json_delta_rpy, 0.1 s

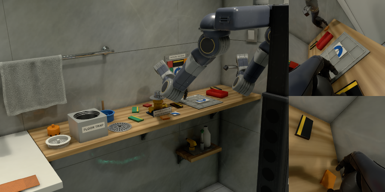R 479 -443 857, -11 -13 -99, 76 -65 0, 31, tips 15 15 125, 15 78 125, 6 44 74, -10 40 66, -21 39 60. L 528 29 865, 5 -5 -100, 7 100 -5, 31, tips 15 -15 124, 15 -78 126, 6 -44 74, -10 -40 65, -21 -39 58. Base. Camera -811 1107 1400, 81 -50 -29, -54 -84 -5

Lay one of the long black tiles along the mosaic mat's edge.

{"left": {"position": {"x": 2.9, "y": 5.9, "z": -2.4}, "rotation": {"roll": 0.7, "pitch": 0.9, "yaw": -0.1}}}
